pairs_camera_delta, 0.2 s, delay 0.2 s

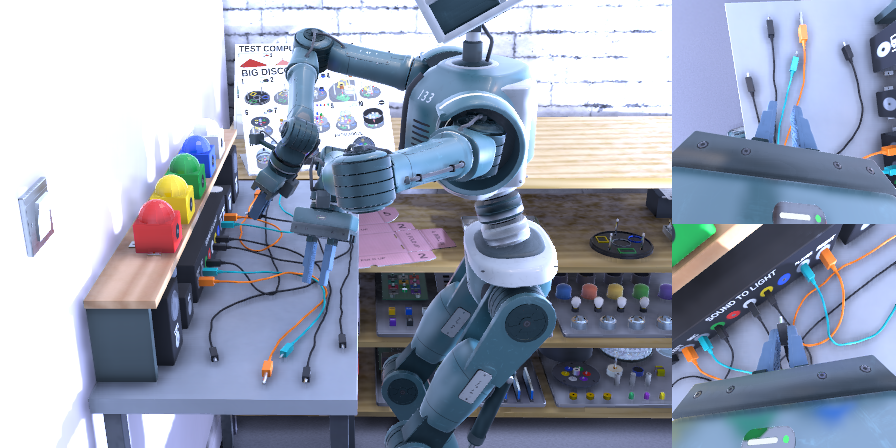R -167 -27 1811, -46 72 52, 39 -37 85, 12. L -37 96 1529, -18 98 -9, -93 -13 34, 21. Base. Camera 780, -1 -92 -39

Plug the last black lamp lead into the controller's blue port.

R: position x=-27 y=+59 z=-32 rotation rx=-0.5 ry=-14.4 rz=-5.8 grip=-12 | L: position x=+39 y=+32 z=-46 rotation rx=-0.1 ry=-13.4 rz=-5.5 | base forward=+0 left=+0 turn_left=+0.0
